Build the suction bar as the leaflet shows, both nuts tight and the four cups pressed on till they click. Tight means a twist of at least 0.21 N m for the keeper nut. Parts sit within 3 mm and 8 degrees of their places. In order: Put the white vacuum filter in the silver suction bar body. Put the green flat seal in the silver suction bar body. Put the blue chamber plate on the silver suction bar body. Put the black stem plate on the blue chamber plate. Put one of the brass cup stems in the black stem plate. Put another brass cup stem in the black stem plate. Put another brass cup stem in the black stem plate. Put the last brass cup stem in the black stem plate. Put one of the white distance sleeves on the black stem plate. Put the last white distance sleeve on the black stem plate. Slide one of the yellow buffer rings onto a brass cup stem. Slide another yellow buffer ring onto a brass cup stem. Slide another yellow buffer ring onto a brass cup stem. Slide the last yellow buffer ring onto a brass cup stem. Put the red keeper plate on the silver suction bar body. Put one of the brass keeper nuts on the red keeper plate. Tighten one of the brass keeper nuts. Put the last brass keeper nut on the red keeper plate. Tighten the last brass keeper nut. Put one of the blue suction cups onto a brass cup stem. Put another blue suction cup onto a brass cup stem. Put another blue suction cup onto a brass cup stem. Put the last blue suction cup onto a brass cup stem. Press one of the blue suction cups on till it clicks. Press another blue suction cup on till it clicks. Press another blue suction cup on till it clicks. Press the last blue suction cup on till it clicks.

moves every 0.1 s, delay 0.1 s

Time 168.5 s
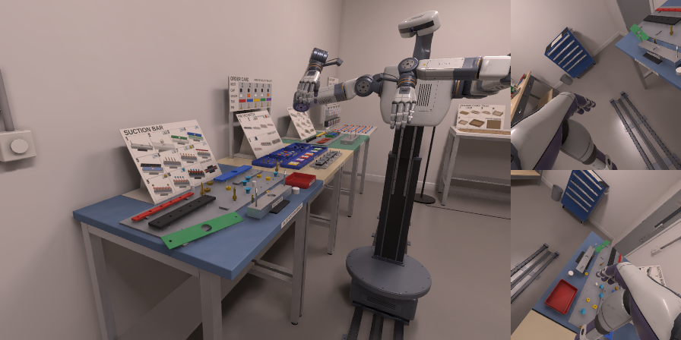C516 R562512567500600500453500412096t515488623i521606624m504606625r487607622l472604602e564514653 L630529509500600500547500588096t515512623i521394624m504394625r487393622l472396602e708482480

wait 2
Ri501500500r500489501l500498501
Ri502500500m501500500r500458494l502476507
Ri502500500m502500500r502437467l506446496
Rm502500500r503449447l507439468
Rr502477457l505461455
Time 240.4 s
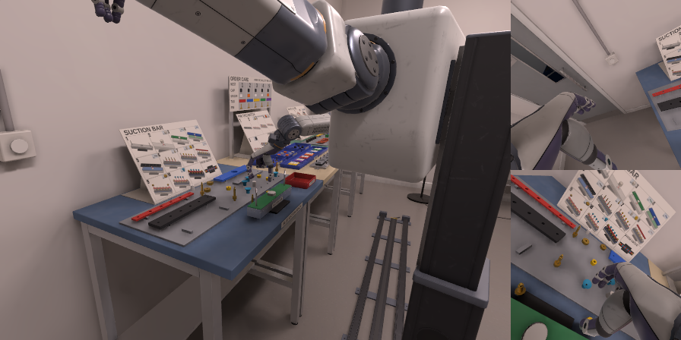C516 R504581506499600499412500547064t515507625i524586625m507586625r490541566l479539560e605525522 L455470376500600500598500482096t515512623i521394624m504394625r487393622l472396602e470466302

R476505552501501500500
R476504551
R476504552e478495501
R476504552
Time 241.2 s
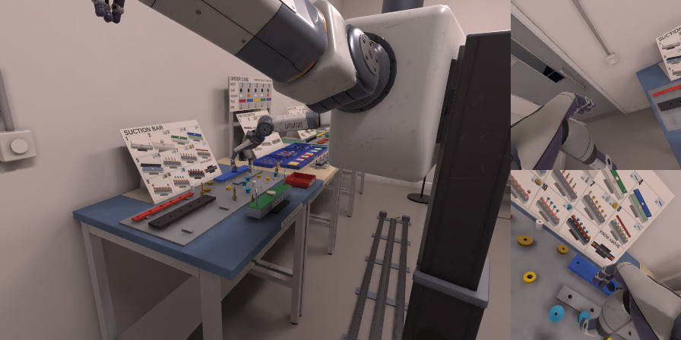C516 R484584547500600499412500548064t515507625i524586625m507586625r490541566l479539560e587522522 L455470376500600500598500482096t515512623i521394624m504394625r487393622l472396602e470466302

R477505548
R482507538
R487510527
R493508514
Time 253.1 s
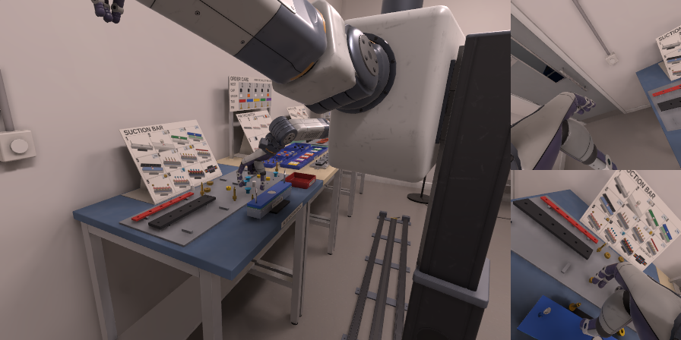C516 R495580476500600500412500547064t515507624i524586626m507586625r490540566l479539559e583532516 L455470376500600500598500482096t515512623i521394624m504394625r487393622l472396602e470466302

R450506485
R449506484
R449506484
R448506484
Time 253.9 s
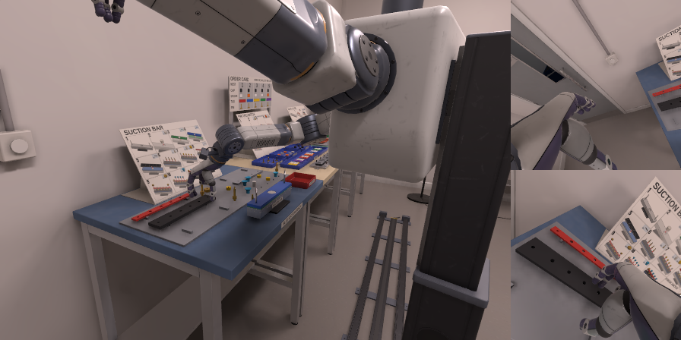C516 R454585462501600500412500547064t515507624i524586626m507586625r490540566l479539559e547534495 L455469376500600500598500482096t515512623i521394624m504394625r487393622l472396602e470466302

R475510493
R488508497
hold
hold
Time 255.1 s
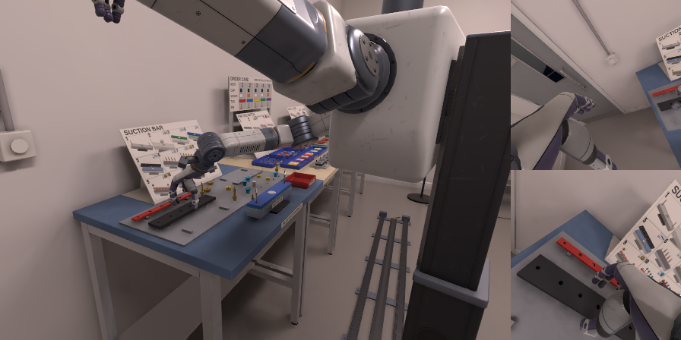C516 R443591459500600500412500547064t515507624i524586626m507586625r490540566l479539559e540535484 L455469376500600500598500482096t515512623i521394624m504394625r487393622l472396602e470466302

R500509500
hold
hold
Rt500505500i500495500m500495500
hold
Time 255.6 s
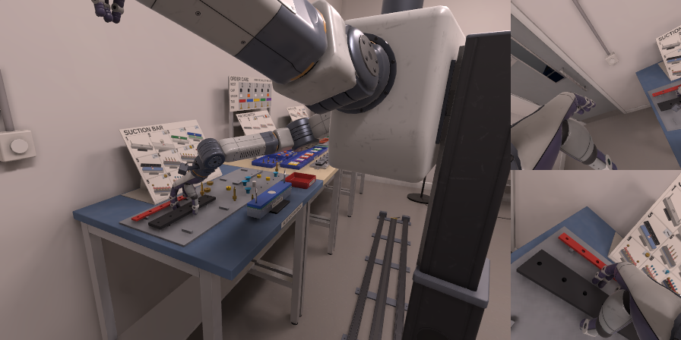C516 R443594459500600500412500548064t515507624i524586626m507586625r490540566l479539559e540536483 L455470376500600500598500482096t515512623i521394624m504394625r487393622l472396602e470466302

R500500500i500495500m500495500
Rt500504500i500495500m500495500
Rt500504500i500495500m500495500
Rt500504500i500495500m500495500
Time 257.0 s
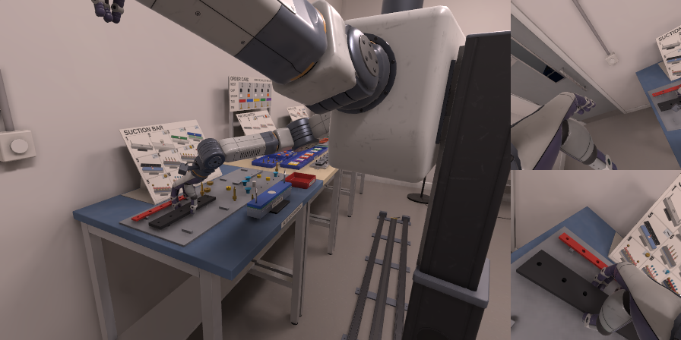C516 R443594459500600500412500547044t515517624i523576625m506576625r490540560l479540554e540536483 L455470376500600500598500482096t515512623i521394624m504394625r487393622l472396602e470466302

R500493500r500501497l500501498
R500482500e498491506
R505470502e502487515
R517461505t502531491r499501499l500501499
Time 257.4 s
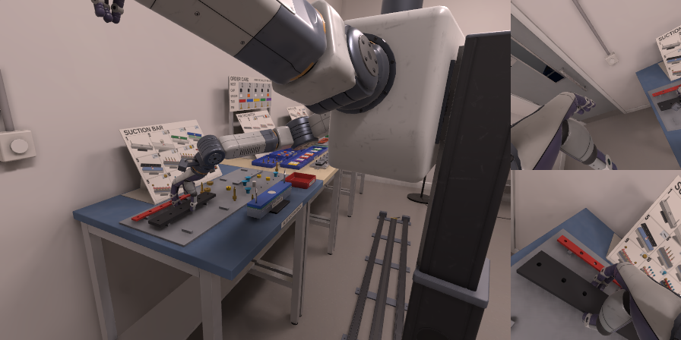C516 R443590459500600500412500548044t515517624i524576625m506576625r491541557l479541552e540535484 L455470376500600500598500482096t515512623i521394624m504394625r487393622l472396602e470466302

R532465510
R544475513
R551486516r500501499
R553489516e540499534
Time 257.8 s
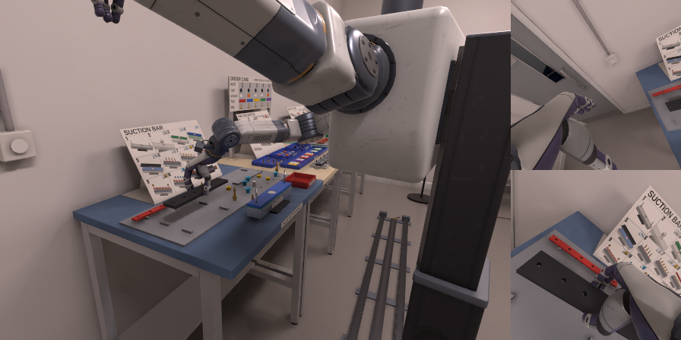C516 R456579463500600500412500548044t515517624i524576625m506576625r490542557l478542551e547532495 L455470376500600500598500482096t515512623i521394624m504394625r487393622l472396602e470466302

R553489516e542497532
R553489515e543496529
R554489516e545496526
R555489516e547494524
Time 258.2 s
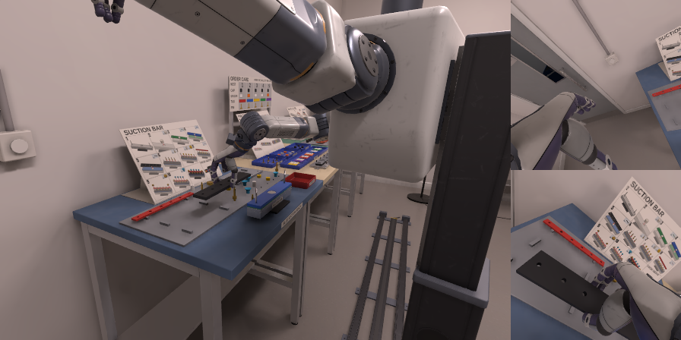C516 R477574470499600500412500548044t515517624i524576625m506576625r490542556l478542551e563532508 L455470376500600500598500482096t515512623i521394624m504394625r487393622l472396602e470466302

R554489516e548492521
R554489516e550490519
R552489516e551488516
R552489516e553486514
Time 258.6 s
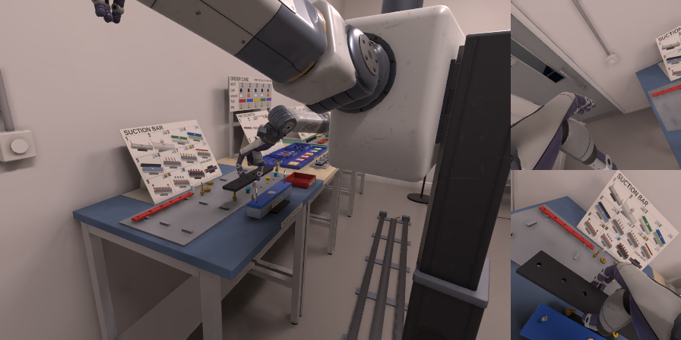C516 R499570477500600500412500548044t515517624i524576625m506576625r490542556l478542551e583529518 L455470376500600500598500482096t515512623i521394624m504394625r487393622l472396602e470466302

R545494513e547487509
R533504509
R517508505
R506505502
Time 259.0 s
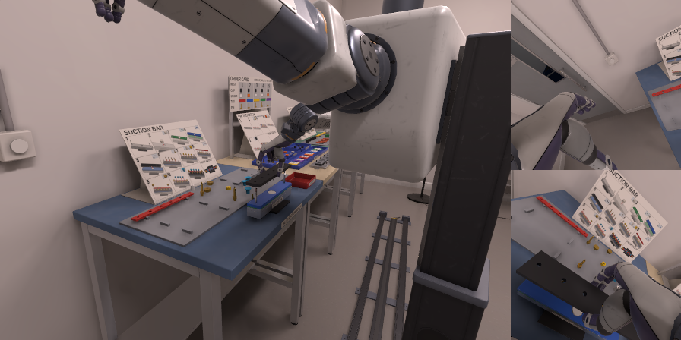C516 R515570482500600500412500548044t515517624i524576625m506576625r490542556l478542551e602525522 L455469376500600500598500482096t515512623i521394624m504394625r487393622l472396602e470466302

R501501500500500499500
hold
hold
R500499500
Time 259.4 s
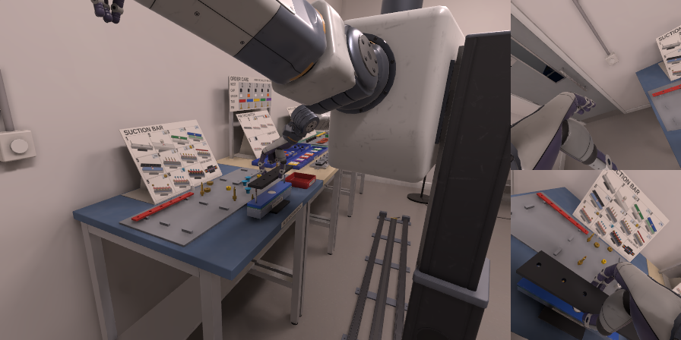C516 R515571482501600500412501548044t515517624i524576625m506576625r490542556l478542551e604525522 L455470376500600500598500482096t515512623i521394624m504394625r487393622l472396602e470466302

R499501500499500500500
R498503501
R498505501499500501500
R499505500
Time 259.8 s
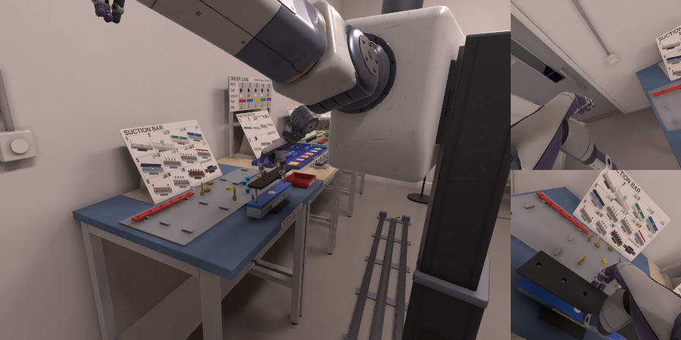C516 R515572482501600499412501548044t515517624i524576625m506576625r490542556l478542551e604525522 L455470376500600500598500482096t515512623i521394624m504394625r487393622l472396602e470466302

R500504500
R501504500
R501505500
R500505500
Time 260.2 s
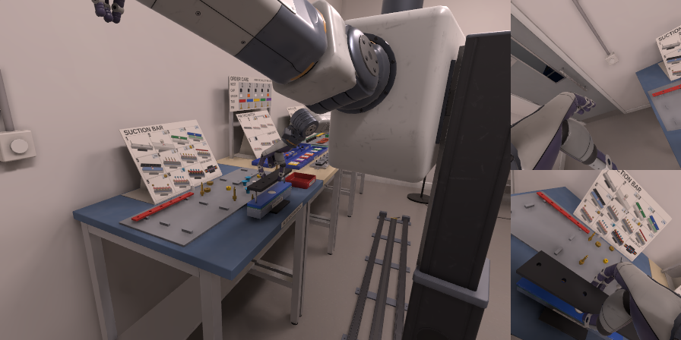C516 R515574482500600498412501548044t515517624i524576625m506576625r490542556l478542551e604526521 L455469376500600500598500482096t515512623i521394624m504394625r487393622l472396602e470466302

R500504500
R500504500
R500503499
R500502499
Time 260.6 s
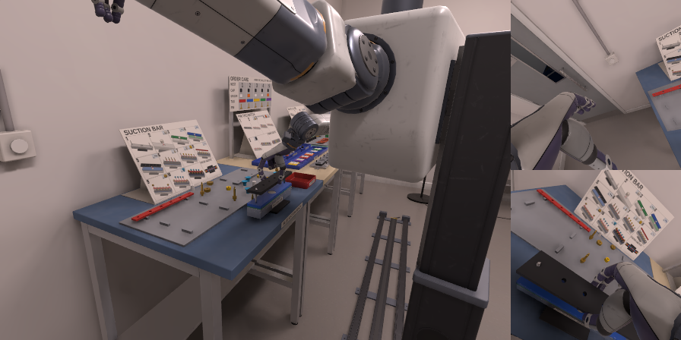C516 R515576483500600498412501548044t515517624i524576625m506576625r490542556l478542551e605527521 L455470376500600500598500482096t515512623i521394624m504394625r487393622l472396602e470466302

hold
R500500500
hold
R500500501
hold
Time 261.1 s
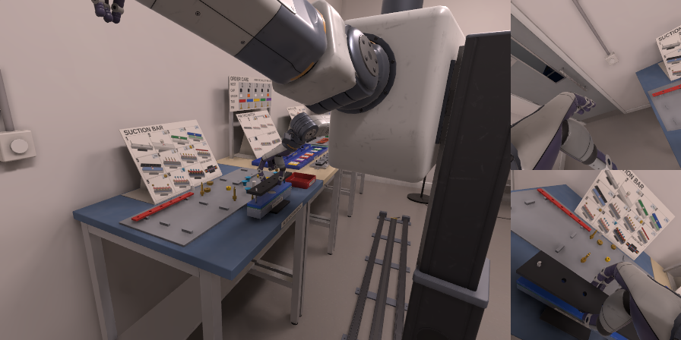C516 R515577482500600498412501548044t515517624i524576625m506576625r490542556l478542551e605528521 L455470376500600500598500482096t515512623i521394624m504394625r487393622l472396602e470466302

R500501500
hold
hold
hold
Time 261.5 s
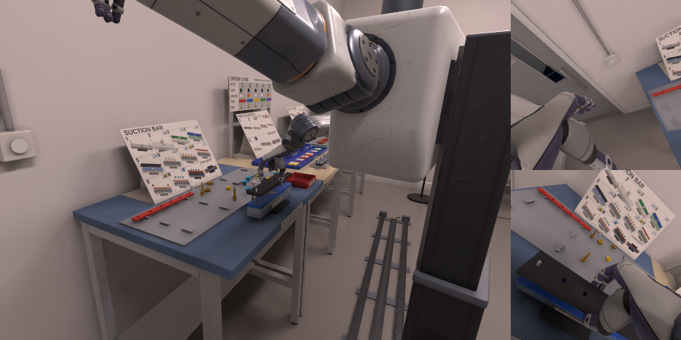C516 R515578482500600498412501548044t515517624i524576625m506576625r490542556l478542551e605528521 L455470376500600500598500482096t515512623i521394624m504394625r487393622l472396602e470466302

R500509499
R501518499
R501520499
R500514500
R500507500
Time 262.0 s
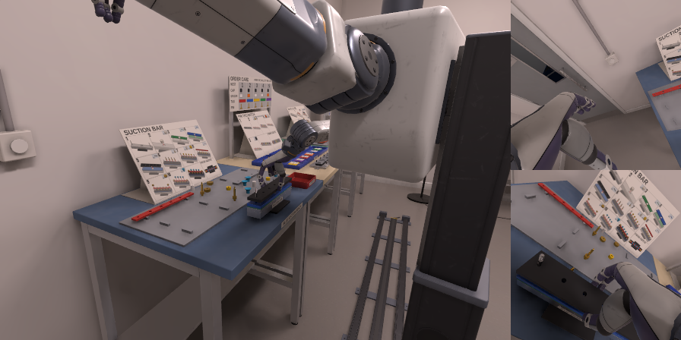C516 R515583482500600498412501548044t515517624i524576625m506576625r490542556l478542551e606530519 L455470376500600500598500482096t515512623i521394624m504394625r487393622l472396602e470466302

hold
hold
R500498500
R500497500
hold
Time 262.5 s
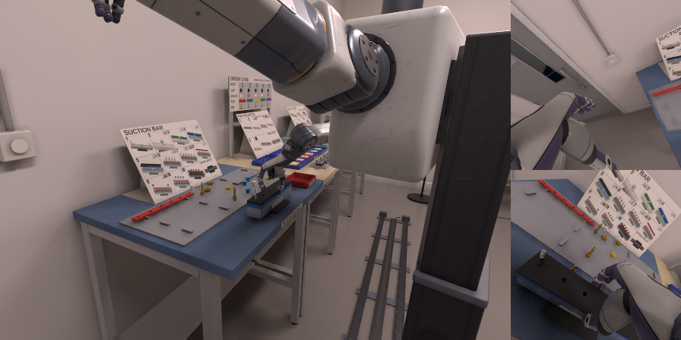C516 R515585482500600498412501548044t515517624i524576625m506576625r490542556l478542551e606531519 L455470376500600500598500482096t515512623i521394624m504394625r487393622l472396602e470466302

hold
hold
R500500500499500501500
R500501500
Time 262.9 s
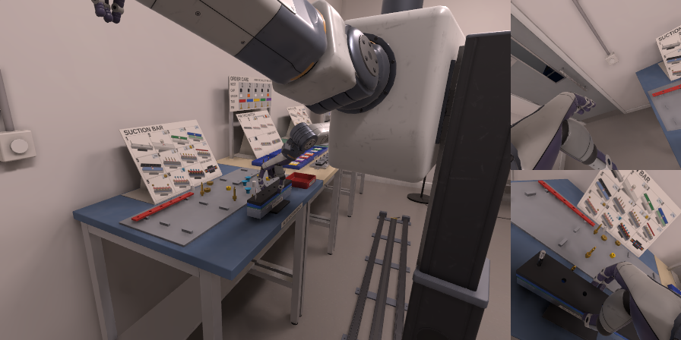C516 R515585482500600498412501548044t515517624i524576625m506576625r490542556l478542551e606531519 L455470376500600500598500482096t515512623i521394624m504394625r487393622l472396602e470466302

R500501500500500500500
hold
hold
R500501500t501524495i499487498m500488498
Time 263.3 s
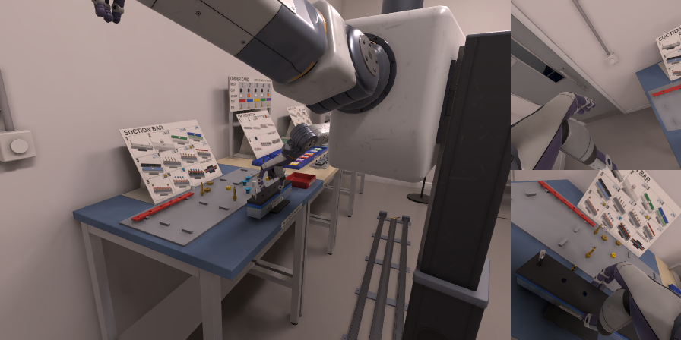C516 R515585482499600498412500548044t515517624i524576625m506576625r490542556l478542551e606531519 L455470376500600500598500482096t515512623i521394624m504394625r487393622l472396602e470466302

Rt500508499i500495499m500496499
Rt500499500i500501500m500501500
Rt500497500i500503500m500503500
Rt500496500i500505500m500505500
Rt500490500i500510500m500511500r500500503l500499501
Rt500493500i500507500m500507500r500499504l501498505
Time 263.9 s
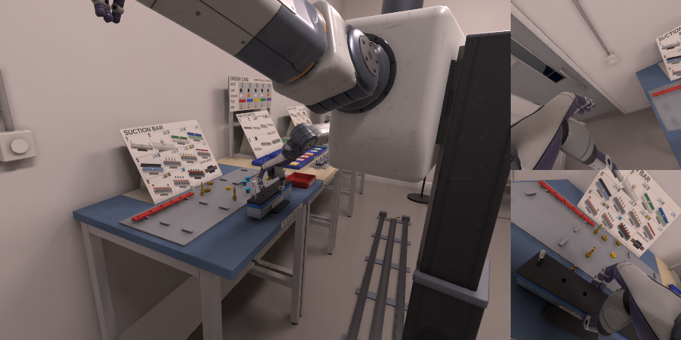C516 R515586482499600498412500548051t515514624i524579626m506579625r490542556l478542551e606531519 L455470376500600500598500482096t515512623i521394624m504394625r487393622l472396602e470466302

Rt500496500i500503500m500503500r500500505l500499504
Rt500501500m500499500r500500504l500499503
Rr500500503l500500502
hold
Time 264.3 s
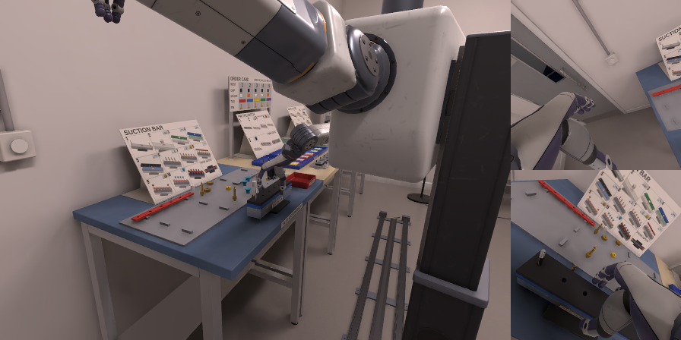C516 R515586482499600498412500548064t515507624i524586626m506586625r490542561l478540556e606531519 L455470376500600500598500482096t515512623i521394624m504394625r487393622l472396602e470466302

Rr500500502l500500502
Rr500500502
Rl500500502
R500495500r500499501l501500501
R500486500r500499501l501500501e498492504
R500475500e497487506
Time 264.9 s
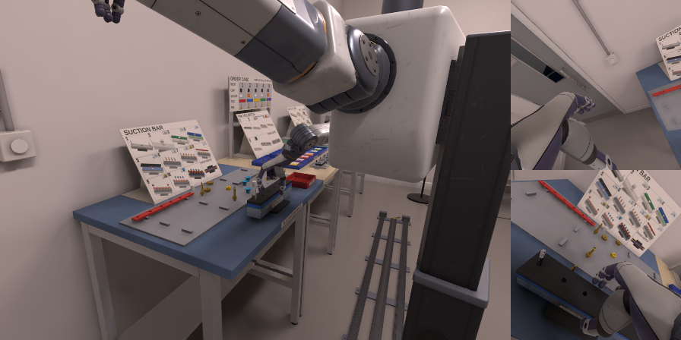C516 R515585482499600498412500548062t515508624i524586626m506586625r490541565l478540559e606531519 L455470376500600500598500482096t515512623i521394624m504394625r487393622l472396602e470466302

R500467500r500499501l500499501e496485507
R500466500
R500470500
R500480500
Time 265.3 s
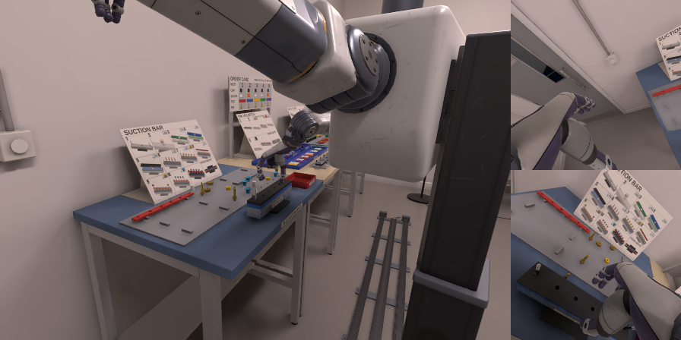C516 R515573482499600498412500548062t515508624i524585626m506586625r490540566l478539560e605526521 L455470376500600500598500482096t515512623i521394624m504394625r487393622l472396602e470466302

R500491500
hold
hold
R500500500
Rt500498500i499503500m500495499
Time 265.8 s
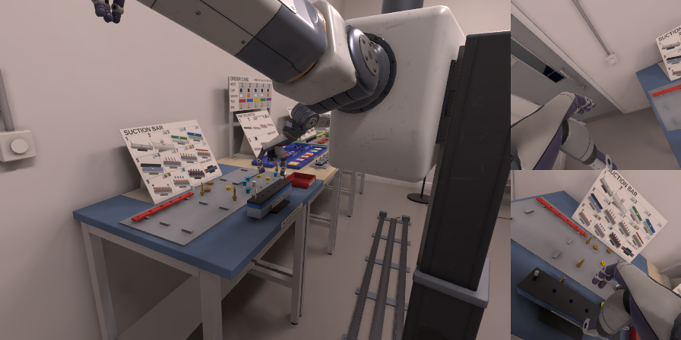C516 R515568482499600498412500548062t515508624i524585626m506586625r490540566l478539560e604524522 L455470376500600500598500482096t515512623i521394624m504394625r487393622l472396602e470466302

Rt500492501i496510501m499478490
Rt500485500i494515500m499465472
Rt501483498i494515498m500467457
Rt501488498i495509497m502481465
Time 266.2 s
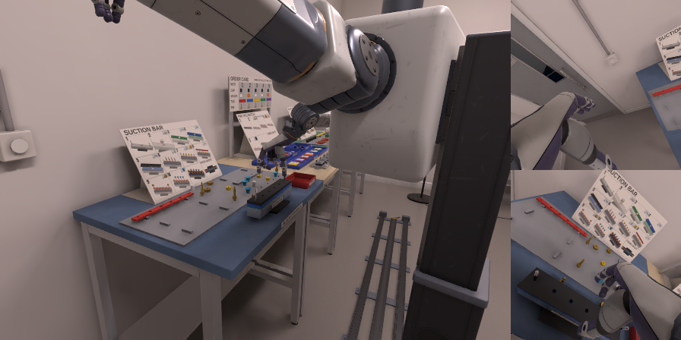C516 R515568482499600498412500548065t514497625i519599626m504555606r490540566l478539560e604524522 L455470376500600500598500482096t515512623i521394624m504394625r487393622l472396602e470466302

hold
Rm500498493
Rm500500495
R499499501t500505501i500495500m500500496
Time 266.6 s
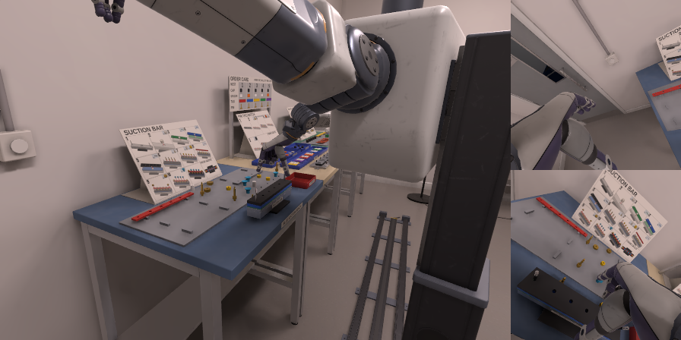C516 R515568482499600498412500548069t515488623i515601625m506543577r490540566l478539560e604524522 L455470376500600500598500482096t515512623i521394624m504394625r487393622l472396602e470466302

R494496502499500501500t500511501i500489500
R487494503498500501500t500515501
R475501505495500502500t500513500
R463510507493500504500t500512500i500492499
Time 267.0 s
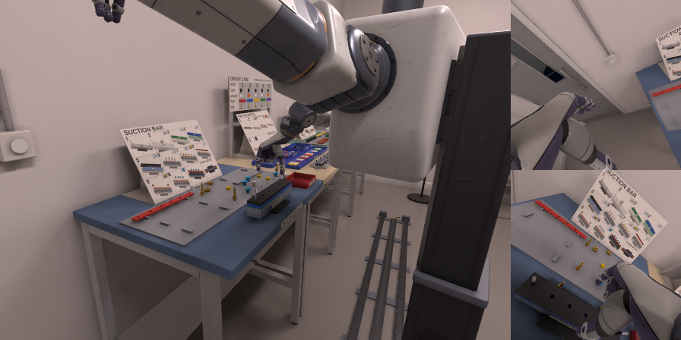C516 R512567483499600496412501548051t516501625i515590626m506544574r490540566l478539560e603524522 L455469376500600500598500482096t515512623i521394624m504394625r487393622l472396602e470466302

R456516509492500505500t500513500i500488500
R454517510493500505500t500512500i500487500e477509495
R455517510493500505500t500511500i500488500
R457517509493500505500t500509500i500490500
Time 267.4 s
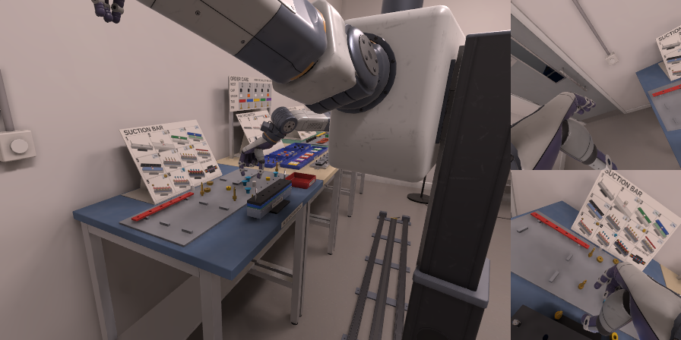C516 R494573486493599485412501547030t515516624i515577625m506544574r490540566l478539560e595527521 L455469376500600500598500482096t515512623i521394624m504394625r487393622l472396602e470466302

R467517506494500504500t500508500i500495500
R478516504496500503500t500502500i500496500
R490510502t500503500
Rt500506499i500492499m500500499r500500499l501500499
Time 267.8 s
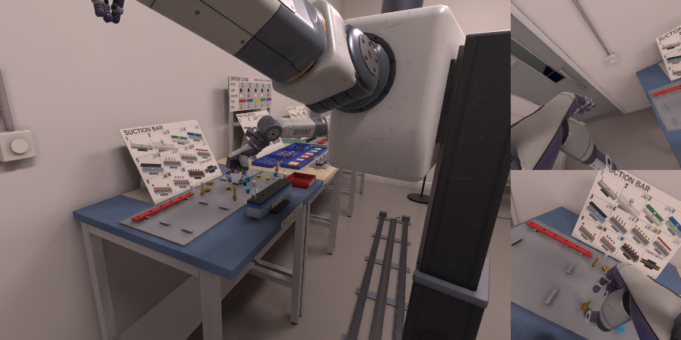C516 R482579488489597478412501547018t515523625i515570625m506543574r490540566l478539560e587531518 L455470376500600500598500482096t515512623i521394624m504394625r487393622l472396602e470466302

R500500500t500502500i500499500m500500501r500501500l501500500
Rm500500501r500501500
Rm500500501r500500501
R500504500
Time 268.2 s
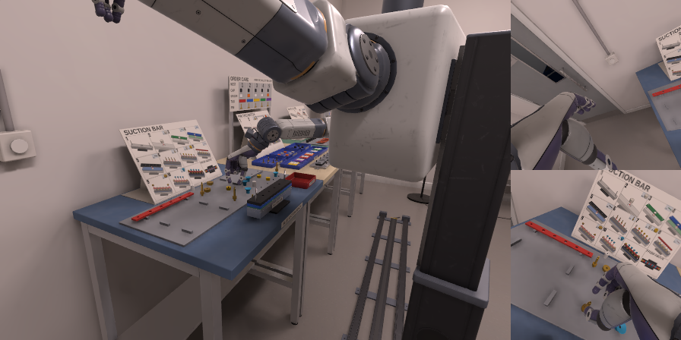C516 R481579488489597478412500547014t515526624i516567625m506543575r490541566l479539560e587532517 L455469376500600500598500482096t515512623i521394624m504394625r487393622l472396602e470466302

R500512500
R500518500
R500519500
R500518500
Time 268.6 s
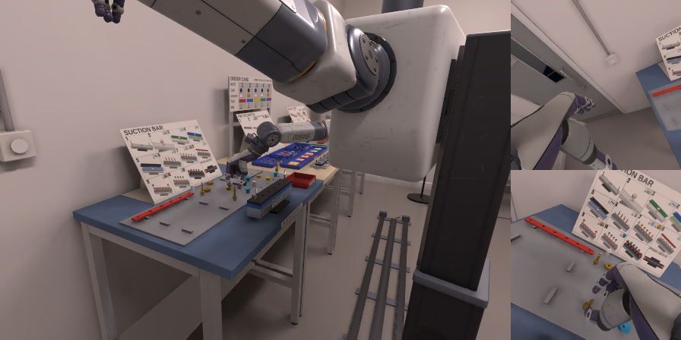C516 R481584488489597478412500547015t515525625i516568625m506543575r490540567l479539560e587534516 L455469376500600500598500482096t515512623i521394624m504394625r487393622l472396602e470466302

R500517500
R501517500
R501517501e500504498
R500513500
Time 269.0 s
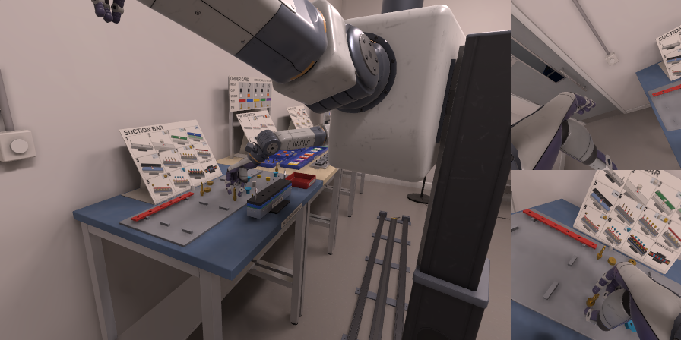C516 R482591488489597478412500547015t515525625i516568625m506543575r490540567l479539560e587537515 L455470376500600500598500482096t515512623i521394624m504394625r487393622l472396602e470466302

hold
hold
R500500500
Rt500506500i500495500
hold
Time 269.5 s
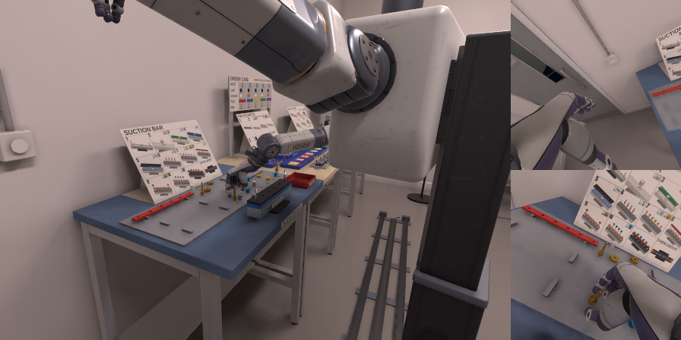C516 R481594488489597478412500547015t515526625i516568625m506543575r490540567l479539560e587537514 L455469376500600500598500482096t515512623i521394624m504394625r487393622l472396602e470466302

Rt500506500i500495500
Rt500505500i500495500
Rt500505500i500495500
Rt499505500i500494500
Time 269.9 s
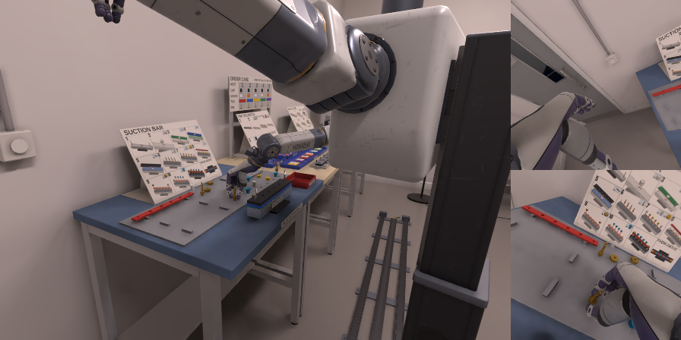C516 R481594488489597478412500547005t515533625i516562626m506543575r490540567l479539560e587537514 L455470376500600500598500482096t515512623i521394624m504394625r487393622l472396602e470466302

Rt500503499i500496499m500500499r500500499
Rt500507497i501492497m500500497r500500497l500501498
Rt501509496i502491496l501500497
Rt501511497i501490497m500500497r500500497l501500497
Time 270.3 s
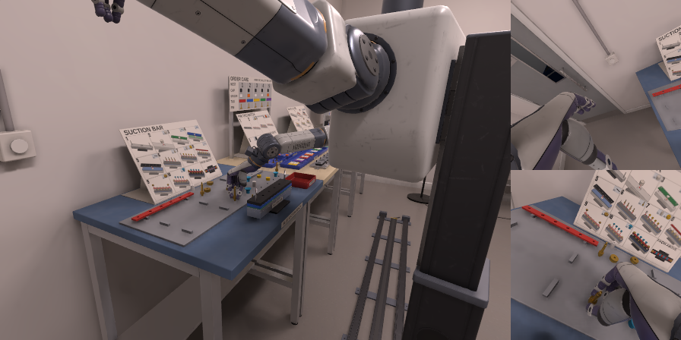C516 R482594488489597478412500547003t515533624i516560626m506544573r490540565l479539559e587537514 L455470376500600500598500482096t515512623i521394624m504394625r487393622l472396602e470466302

Rm500500497r500500497l501500497
Rt501510498m500500497r500500497
Ri502490497m500500497r500500497l500500498
Rm500500497r500500497l500500498
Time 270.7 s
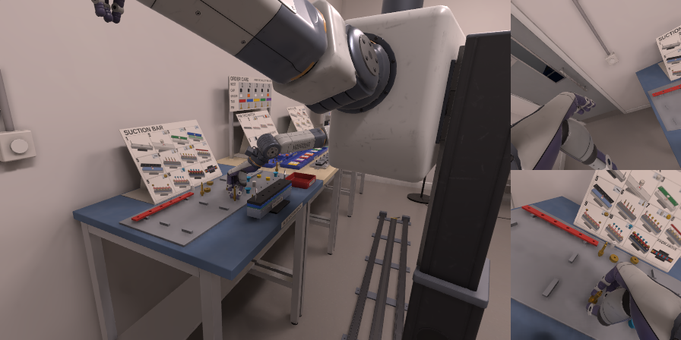C516 R482594488489597478412500547003t515534625i515560626m506544569r490540561l480539555e587537514 L455469376500600500598500482096t515512623i521394624m504394625r487393622l472396602e470466302

hold
R500498500m500500497r500501497l500501498
R501488499
R504478497m500500497l500501498
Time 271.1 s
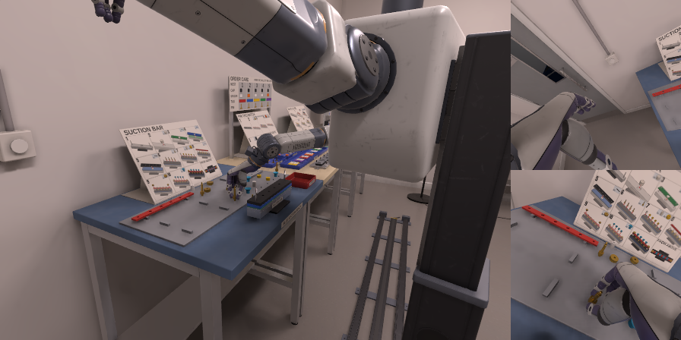C516 R482593488489597478412500547003t515534625i516560626m506544566r491541558l479540553e587537514 L455470376500600500598500482096t515512623i521394624m504394625r487393622l472396602e470466302

R516472488r499501499l500501499
R528473477
R537475469m500501498r499501499l500501499e522494506
R540477468
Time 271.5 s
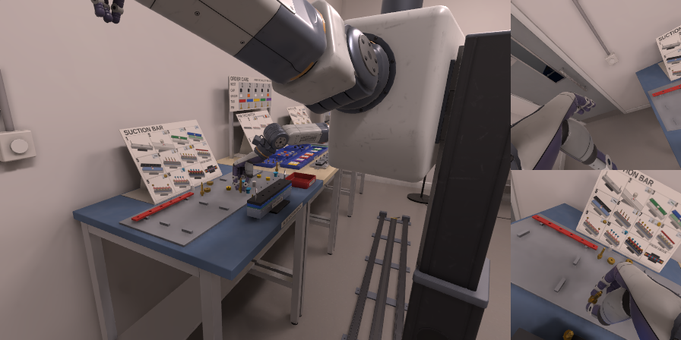C516 R489583482488597478412500547003t515534625i516560626m507544564r490541557l478541552e591535517 L455470376500600500598500482096t515512623i521394624m504394625r487393622l472396602e470466302

R540479468
R537482469
R528496477
R516510486
